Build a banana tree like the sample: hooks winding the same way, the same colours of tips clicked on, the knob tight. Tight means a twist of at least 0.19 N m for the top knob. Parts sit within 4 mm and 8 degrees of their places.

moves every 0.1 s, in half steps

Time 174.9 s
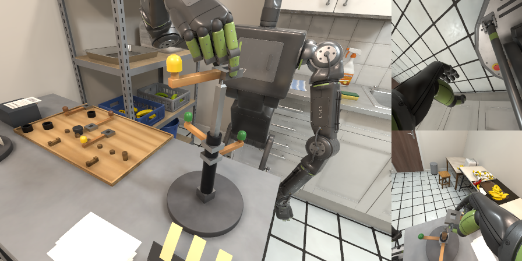C531 R515521339541590515538498408022t515521624i515571625m507545563r490543556l478542551e476515419 L628718426545549575488421560050t515486625i521421626m504420625r488420622l472418609e624600400

hold
hold
hold
hold
R499498506
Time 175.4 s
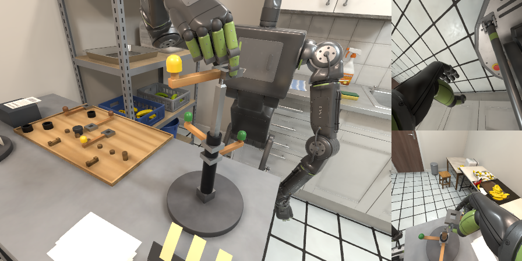C531 R515521339541590515539498408022t515521624i515571625m507545563r490543556l478542551e476515419 L628718426545549575488421560050t515486625i521421626m504420625r488420622l472418609e624600400

R498498508
hold
hold
hold
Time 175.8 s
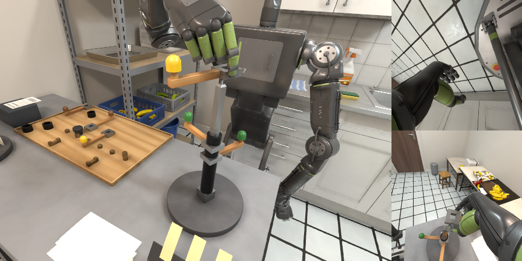C531 R514521340541590515538498408022t515521624i515571625m507545563r490543556l478542551e475515420 L628718426545549575488421560050t515486625i521421626m504420625r488420622l472418609e624600400

R500498512497496504500
R499500522497494505500
R498500530494492507500
R499502535494492507500e474508519
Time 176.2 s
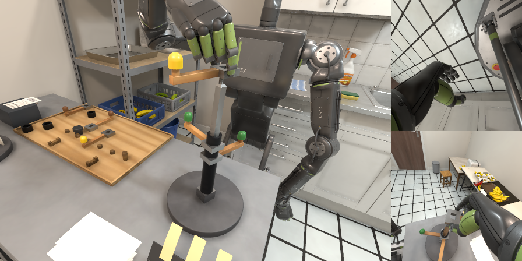C531 R514522344537592514543497410022t515521624i515571625m507545563r490543556l478542551e472516421 L628718426545549575488421560050t515486625i521421626m504420625r488420622l472418609e624600400

R498508528495494505500e476508516
R498514518t500522495i504478494e483512511
R500520510
R501524504
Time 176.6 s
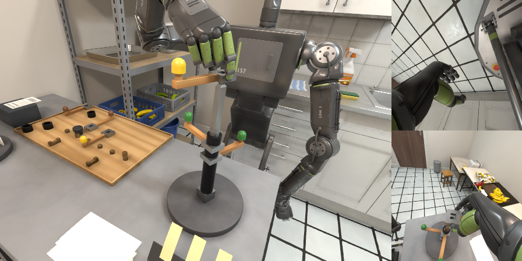C531 R514526347535593514545496411022t514521624i516571625m507545563r490543556l478542551e468519425 L628718426545549575488421560050t515486625i521421626m504420625r488420622l472418609e624600400

R499528504
R499534504
R499550506
R499568506
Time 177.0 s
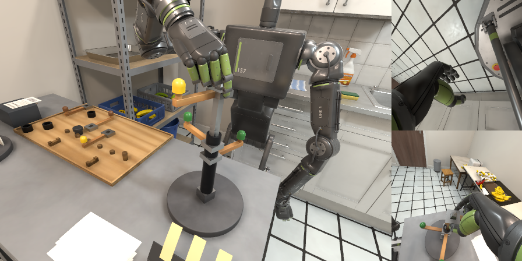C531 R514533347535593514545496411022t514521624i516571625m507545563r490543556l478542551e465525426 L628718426545550575488421560050t515486625i521421626m504420625r488420622l472418609e624600400

R497584505500502500500t503522495
R497586505t503515497i501485496r500501500e484550517
R497578505t503517496i501483496e489542514
R499560504t502520495i501481495e494532511
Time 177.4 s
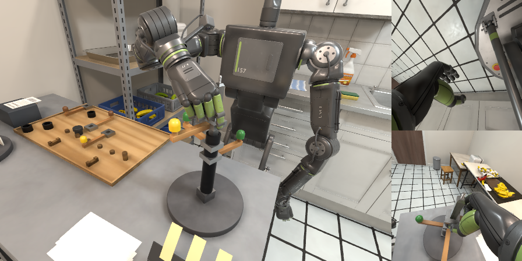C531 R513552348535593514544496410022t515520624i516571625m507545563r490543556l478542551e462536429 L628718426545549575488421560050t515486625i521421626m504420625r488420622l472418609e624600400

R499536504t502522494i502479494
R499518504t501517496i502484496
Rt500505499i501494499
R500500502500500502500t500498500i501501500 L500498500
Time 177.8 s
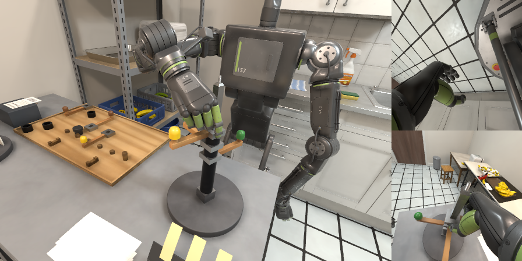C531 R513557348535593513544496410023t515520624i515572625m507545563r490543556l478542551e462539430 L628718426545549575488421560050t515486625i521421626m504420625r488420622l472418609e624600400

R500498502t500497500i500503500
Rt500495500i500505500
Rt500492500i500509500m500499505r500498503l501498502
Rt500495500i500506500m500499506r500499503l500499503
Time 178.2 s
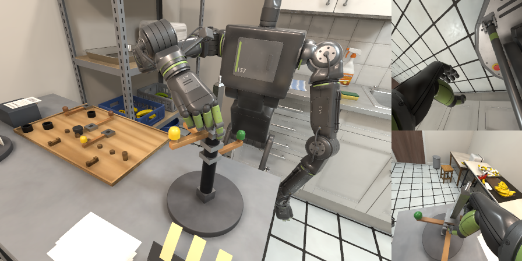C531 R513558348535593513544497410031t515515624i515577626m507544564r490543557l478541552e462539430 L628718426545549575488421560050t515486625i521421626m504420625r488420622l472418609e624600400

Rt500498500m500500506r500498506l500498506
Rm500500506r500499504l500500504
Rm500500505l500500502
Rr500500502l501500502
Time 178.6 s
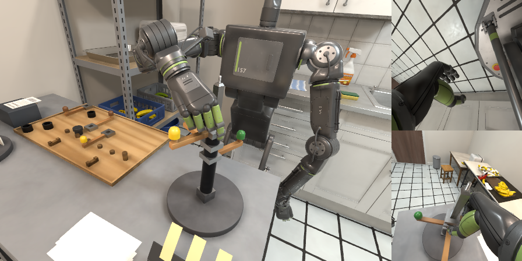C531 R513557348535593513544497410034t515513624i515580626m507544573r490541562l478540557e462539430 L628718426545550575488421560050t515486625i521421626m504420625r488420622l472418609e624600400

R500496502m500500502r500500502l500500502
Rr500500502
Rr500500502l500500501
R501498504
hold
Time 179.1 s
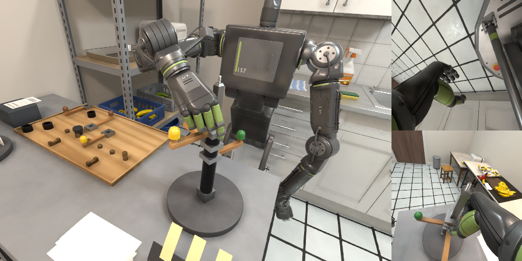C531 R513557348535593513544497410034t515513624i515580626m507544574r490541565l478540559e462538430 L628718426545549575488421560050t515486625i521421626m504420625r488420622l472418609e624600400

R500496502t500501500i500499500r500499501l501499501
R496488501t500507500i500494500m500500499r500499500l501499500
R492476500t500501500i500499500m499500500r500500501l501500500
R486460497t500509499i500491499m500500499r500500499l500500499
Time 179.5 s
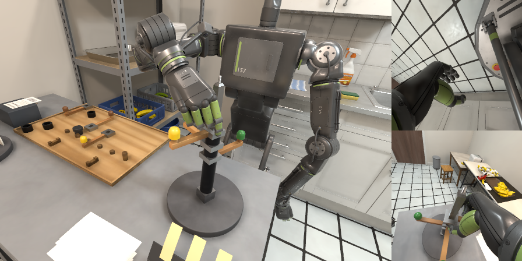C531 R512554348535593513544497410029t515516624i515577626m506544574r490540566l479539559e462537430 L628718426545549575488421560050t515486625i521421626m504420625r488420622l472418609e624600400

R478450498500502500500t500499500i500501500m500500501r500500501l500500501
R464452505500508500500
R450464514500514498500
R437488528500524498500
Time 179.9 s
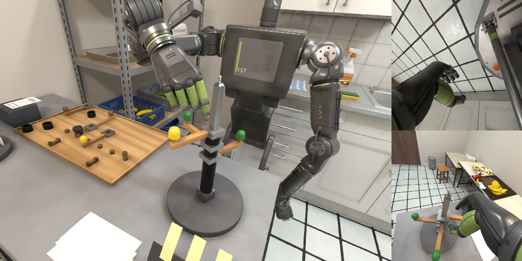C531 R505546348536593512539497408029t515516624i515577626m506544574r490540566l479539560e460533431 L628718426545549575488421560050t515486625i521421626m504420625r488420622l472418609e624600400

R429516538500532498500
R422536549498536498500
R417546554498540498500e446528593
R417550556500542498500e454522597
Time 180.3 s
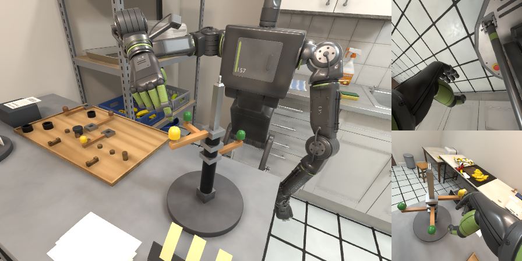C531 R486554358539592499508496400030t515516624i515578626m506544574r490540567l479539560e448538449 L628718426545549575488421560050t515486625i521421626m504420625r488420622l472418609e624600400

R419550557500542498500e461516600
R419550555500542500500
R420550553500540500500
R419550555500540498500
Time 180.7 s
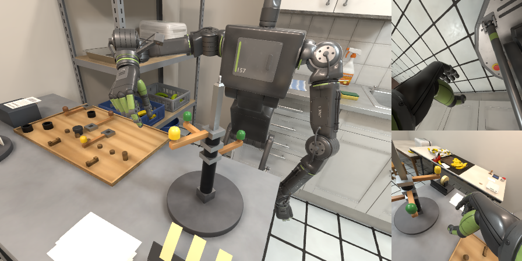C531 R468565369538592487477496403030t515516624i515578626m506544574r490540567l479539560e441541470 L628717426545549574488421560050t515486625i521421626m504420625r488420622l472418609e624600400

R419550555500542498500
R421550555500542498500
R422550553500542498500
R422550553500540498500
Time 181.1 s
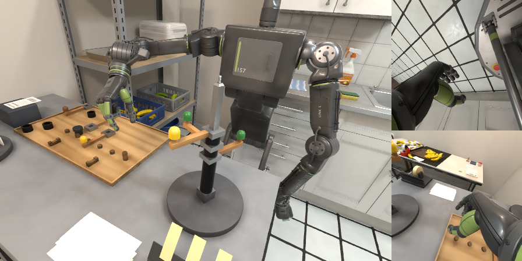C531 R450577381534591475447497415030t515516624i515578626m506544574r490540567l479539560e440542488 L628717426545550574488421560050t515486625i521421626m504420625r488420622l472418609e624600400

R422548553500540500500
R421546555500542500500
R421542555500542500500l500500499
R417532556500542500500
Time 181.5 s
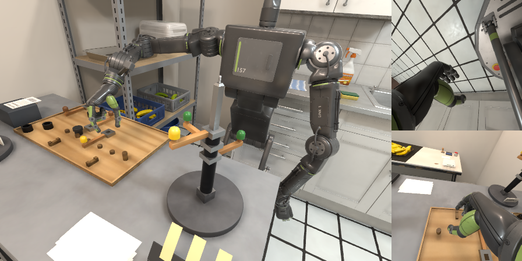C531 R432587392525591466424497435030t515516624i515578626m506544575r490540567l479539560e441541500 L628717426545550574488421560050t515486625i521421626m504420625r488420622l472418609e624600400

R415522556498542500500
R415514558498542500500
R414510560498542500500
R412508559500542500500
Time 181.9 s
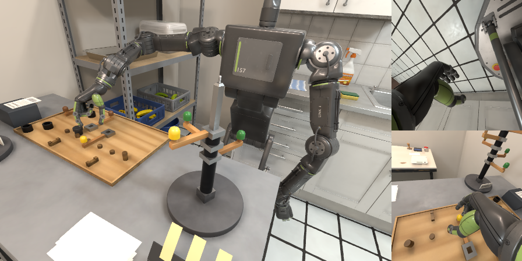C531 R412591404514590458407497463030t515516624i515578626m506544575r490540567l479539559e443538508 L628717426545550574488421560050t515486625i521421626m504420625r488420622l472418609e624600400

R413506558500542500500
R413506558498542500500
R413506558498542502500
R413506558500542502500
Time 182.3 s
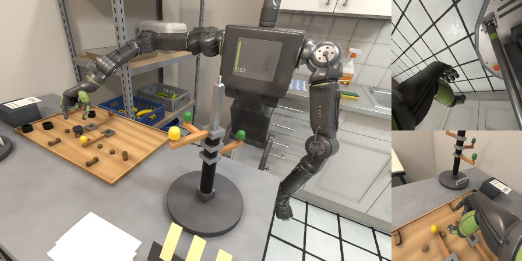C531 R394593415502589455401497489030t515516624i515578626m506544575r490540567l479539559e444536511 L628717426545550574488421560050t515486625i521421626m504420625r488420622l472418609e624600400

R413506558500542500500e497498493
R413508558498542500500
R413506556498542502500
R415510556498542500500
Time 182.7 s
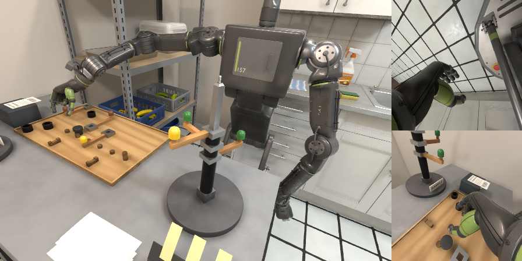C531 R371595429487589456403498525030t515516624i515578626m506544575r490540567l479539559e443537509 L628717426545549574488421560050t515486625i521421626m504420625r488420622l472418609e624600400

R420512553498542500500
R436518544500538502500
R453522531500532502500
R472522517500522502500
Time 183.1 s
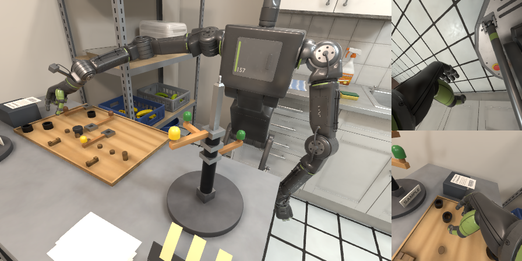C531 R358599437477588459412498547030t515516624i515578626m506544575r490540567l479539559e442542502 L628717426545549574488421560050t515486625i521421626m504420625r488420622l472418609e624600400

R488518508500514500500
R499508504500508500500
hold
hold
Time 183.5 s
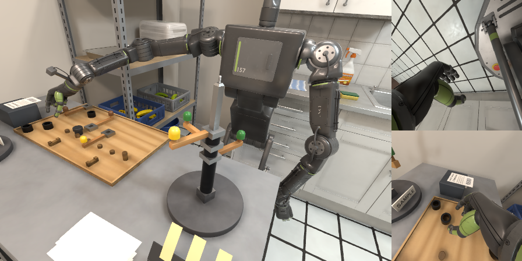C531 R356602438474588461415498553030t515516624i515578626m506544575r490540567l479539559e442544499 L628717426545549574488421560050t515486625i521421626m504420625r488420622l472418609e624600400

hold
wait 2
R505496497
hold
hold
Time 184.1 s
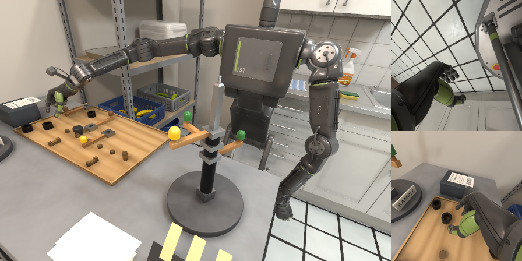C531 R357602438474588461415498553030t515516624i515578626m506544575r490540567l479539559e442544499 L628717426545549574488421560050t515486625i521421626m504420625r488420622l472418609e624600400

hold
R500504498
R497512495
R492526488
R487536485
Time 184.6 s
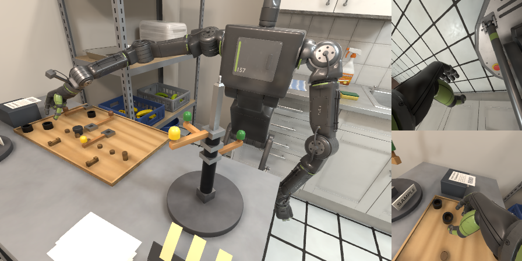C531 R356604437474588461415498553030t515516624i515578626m506544575r490540567l479539559e442547496 L628717426545550574488421560050t515486625i521421626m504420625r488420622l472418609e624600400

R487538483
R489534485502498500500
R492522490
R497512495500500502500t500505500i500495500
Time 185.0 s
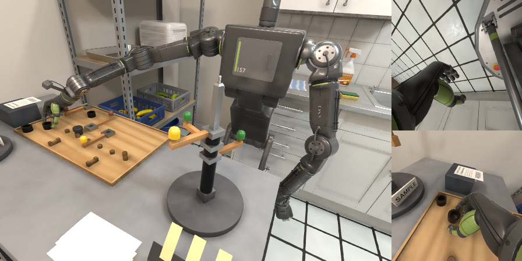C531 R352613433474589461415498552030t515516624i515578626m506544575r490540567l479539559e443552488 L628717426545549574488421560050t515486625i521421626m504420625r488420622l472418609e624600400

R500504498
Rt500505500i500495500
R502496500t500504500i500495500
Rt500504500i500495500
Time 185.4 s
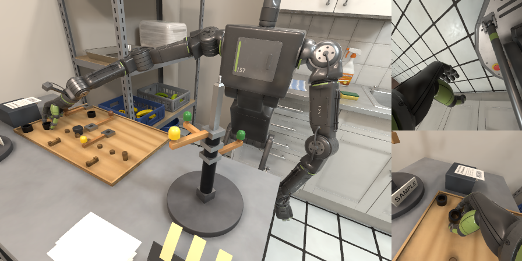C531 R352614433474588461415498552022t515521624i515572626m506544574r490540567l479539559e443552487 L628717426545550574488421560050t515486625i521421626m504420625r488420622l472418609e624600400

Rt500504500i500494500
Rt500504500i500494500
Rt500502499i500497499r500500499
Rt500508498i501492497m500500498r500500498l500500499
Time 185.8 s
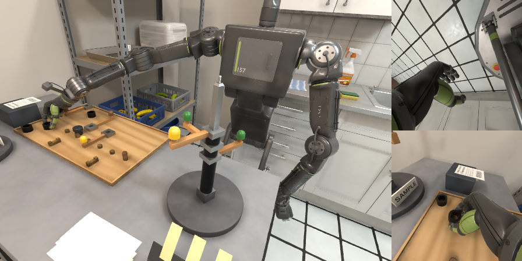C531 R352614433474588461415498552018t515523625i515568626m506544575r490540567l479539559e443552487 L628717426545549574488421560050t515486625i521421626m504420625r488420622l472418609e624600400

Rt501513497i502487496m500500497r500500497l501500497
Rt501515497i502487497m500500497r500500497
Rm500500497r500500497l501501497
R502490500i501487497m500500497r500500497
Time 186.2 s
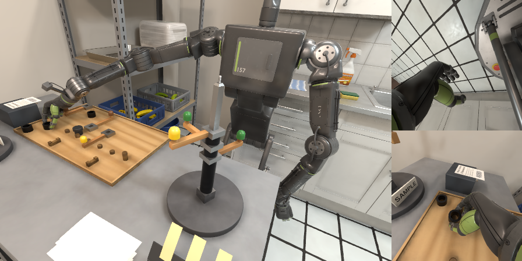C531 R352614433474588461415498552016t515524624i516568625m506544571r490540563l479539556e443552487 L628717426545549574488421560050t515486625i521421626m504420625r488420622l472418609e624600400

R504480501m500500497r500500497l500500498
R504464499m500500497r500500497l500500498
R507450493500498500500e493474515
R519442479500492500500m500500497r500501497l500501498
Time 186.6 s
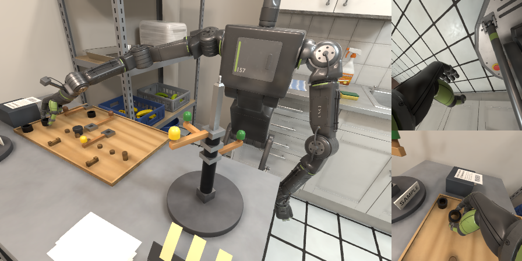C531 R352609432474588461415498552016t515524624i515567625m507544568r490540560l479540554e442549489 L628717426545549575488421560050t515486625i521421626m504420625r488420622l472418609e624600400

R532442466500486500500
R548452445500478500500m500500497l500501498
R562464429500472500500r499501499
R568474420500468500500
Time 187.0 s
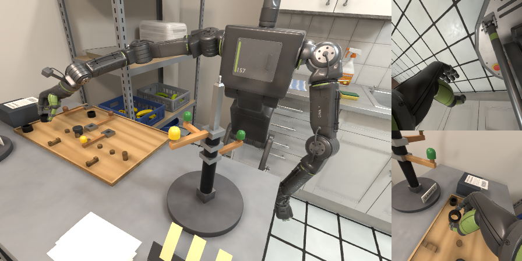C531 R362598420480588458408498538016t515524624i515567625m507544564r490541557l478541551e441546492 L628717426545550574488421560050t515486625i521421626m504420625r488420622l472418609e624600400

R570478418500466500500m500501498r499501499l500501499
R574480417500466500500
R574476419500466500500
R578470426498466500500r500502499e497492487
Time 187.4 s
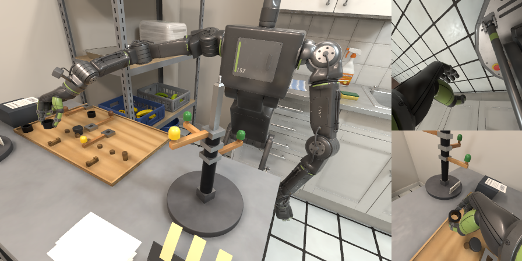C531 R378594402491589454401497514017t515524624i515567625m507545562r490542556l478542551e441546490 L628717426545549574488421560050t515486625i521421626m504420625r488420622l472418609e624600400

R582462437498466500500
R586456450500466500500
R591450455500466498500
R592444460500466498500
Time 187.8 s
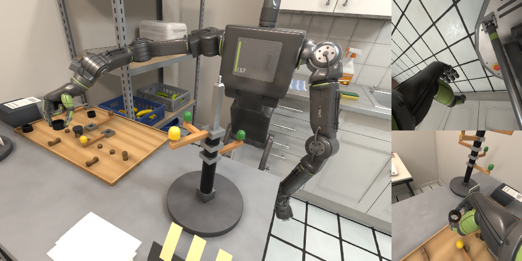C531 R396585390503588454401498488017t515524624i515567625m507545562r490543556l478542551e441544490 L628717426545549574488421560050t515486625i521421626m504420625r488420622l472418609e624600400

R592442462500466500500
R591444464500466500500
R593444464498466500500e497484487
R594444462498466500500
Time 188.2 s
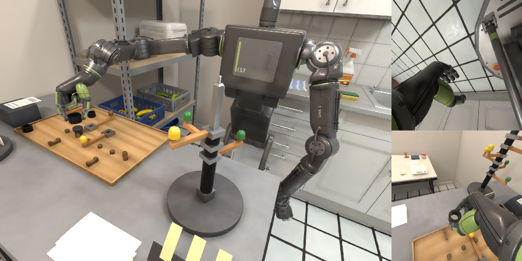C531 R417573382515588456407498464017t515524624i515567625m507545562r490543556l478542551e440541489 L628717426545549574488421560050t515486625i521421626m504420625r488420622l472418609e624600400

R594444462500468500500
R594446462500468498500
R594444462500466498500
R596444463500466500500
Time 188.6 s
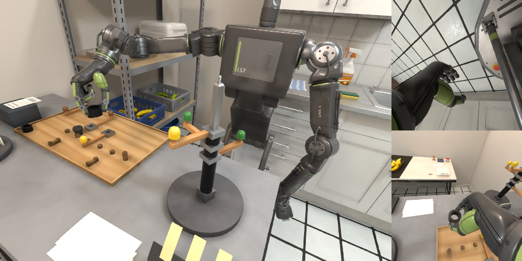C531 R437562374526588461419498442017t515524624i515567625m507545562r490543556l478542550e440539482 L628717426545549574488421560050t515486625i521421626m504420625r488420622l472418609e624600400

R594444462500466500500
R594444462500466500500e505486448
R594444462500466500500e506480442 Le500500500
R594444462500466500500
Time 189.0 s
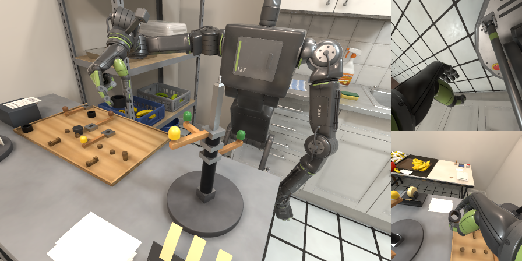C531 R457550366534589469436498423017t515524624i515567625m507545562r490543556l478542550e441536470 L628717426545549575488421560050t515486625i521421626m504420625r488420622l472418609e624600401

R594446462500466498500
R596440463498466498500
R596444463498468500500
R594444462498468500500
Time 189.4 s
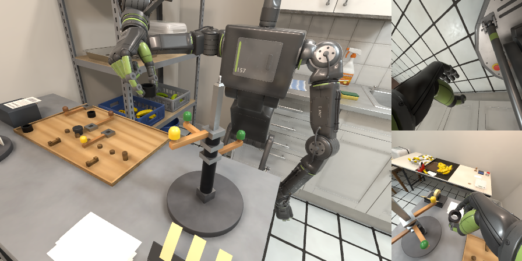C531 R478539358542588479458498409017t515524624i515567625m507545562r490543556l478542550e445532455 L628717426545550574488421560050t515486625i521421626m504420625r488420622l472418609e624600400

R594446462500466500500
R596444463500466500500e542464427
R593446464500468500500
R582450468498472500500
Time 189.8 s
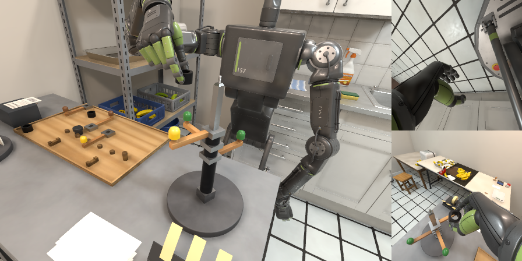C531 R498527350546588490482498402017t515524624i515567625m507545562r490543556l478542550e454525439 L628718426545549575488421560050t515486625i521421626m504420625r488420622l472418609e624600400

R569458473498476500500
R549470481500482500500
R533480490500488500500
R515488497
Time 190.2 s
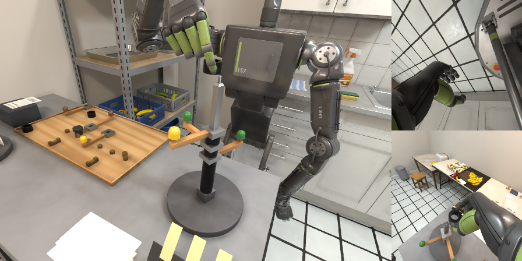C531 R510521345546589497496498400017t515524624i515567625m507545562r490543556l478542550e462521430 L628718426545549575488421560050t515486625i521421626m504420625r488420622l472418609e624600400

hold
hold
hold
hold
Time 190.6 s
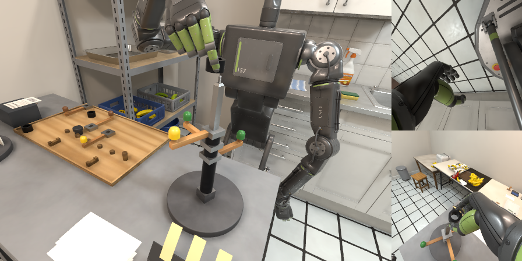C531 R510520345546588497497498400017t515524624i515567625m507545562r490543556l478542550e462520430 L628718426545549575488421560050t515486625i521421626m504420625r488420622l472418609e624600400

R499498504
R497500505
hold
R499498504
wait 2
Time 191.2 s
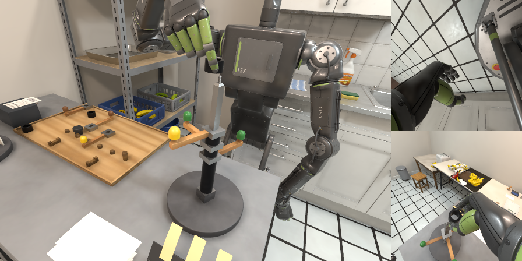C531 R510521345547588497497498400017t515524624i515567625m507545562r490543556l478542550e462521430 L628718426545549575488421560050t515486625i521421626m504420625r488420622l472418609e624600400

R507500507
R512502513
R515506517
R516508520
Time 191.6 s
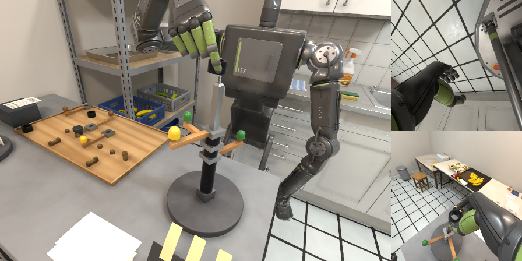C531 R512522347547588497497498400017t515524624i515567625m507545562r490543556l478542551e461522431 L628718426545549575488421560050t515486625i521421626m504420625r488420622l472418609e624600400

R511514515
R506518509
R503526505
R502534502
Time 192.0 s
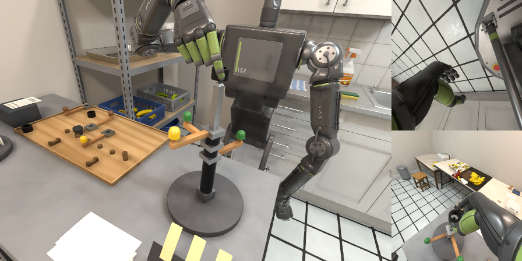C531 R514526349546588497497498400017t515524624i515567625m507545562r490543556l478542550e459525432 L628718426545549575488421560050t515486625i521421626m504420625r488420622l472418609e624600400

R502548500e490524510
R502562500
R502576500
R502584500
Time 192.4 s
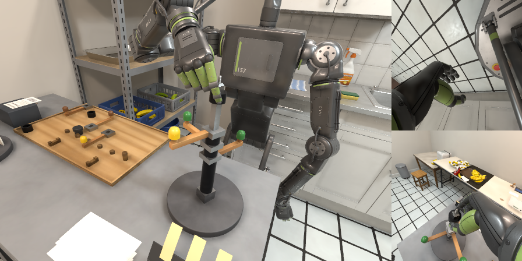C531 R514540349547588497497498400017t515524624i515567625m507545562r490543556l478542551e457532434 L628718426545550575488421560050t515486625i521421626m504420625r488420622l472418609e624600400

R502576500
R502560500500500502500
R502538500
R502518502t500510498i501490498
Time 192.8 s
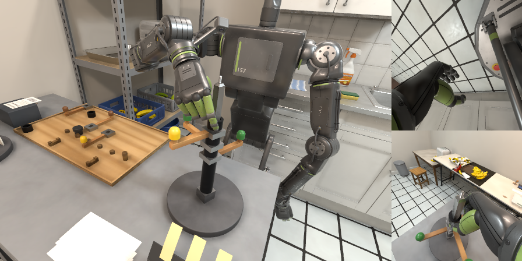C531 R514553348546589497497498400017t515524624i515567625m507545562r490543556l478542550e457540436 L628718426545549575488421560050t515486625i521421626m504420625r488420622l472418609e624600400

R502504502t500504499i501497499
Rt500499500i500501500
Rt500497500i500503500
Rt500495500i500505500
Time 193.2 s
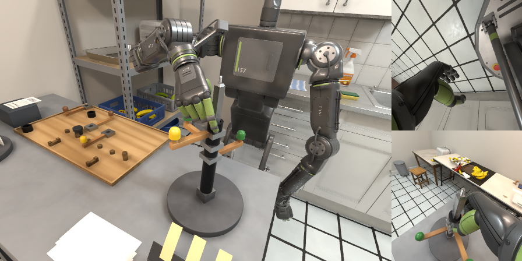C531 R515554348546589497497498400019t515523624i515569625m507545562r490543556l478542550e457540436 L628718426545550575488421560050t515486625i521421626m504420625r488420622l472418609e624600400

R500498502t500490500i500510500m500499505r500498504l500498504
Rt500494500i500508500m500498507l500499503
Ri500504500m500498508r500498507l501498505
Rm500500506r500500504l501499502
